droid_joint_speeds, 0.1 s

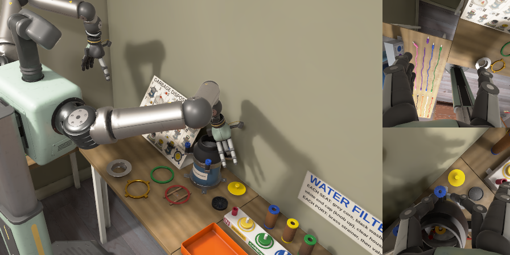R joints 113 51 -126 92 -70 -10 -92, 618 -446 200, 27 -29 -92, -76 -65 -2, 24, tips 0 -26 146, 23 101 131, 0 15 144, -23 101 130. L joints 140 41 -126 114 -75 33 -114, 477 236 348, 0 0 -100, 0 -100 0, 126, tips 0 76 145, 23 -74 147, 0 -74 147, -23 -74 147. Torso joints 777. Base. Camera -438 -1032 1201, 64 48 -60, 64 -76 7

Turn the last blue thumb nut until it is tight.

[-0.04, -0.01, -0.01, -0.22, 0.08, 0.06, -0.19, 0.78, 0.000, 0.000, 0.000, 0.000, 0.000, 0.000, 0.000, 0.015, 0.005, 0.000, 0.000, 0.000, 0.00, -0.01, 0.01, 0.00, 0.00, 0.00, 0.02, 0.00, 0.000, 0.000, 0.000, 0.000, 0.000, 0.000, 0.000, 0.000, 0.000, 0.000, 0.000, 0.000, 0.000, 0.000, 0.000, 0.00]
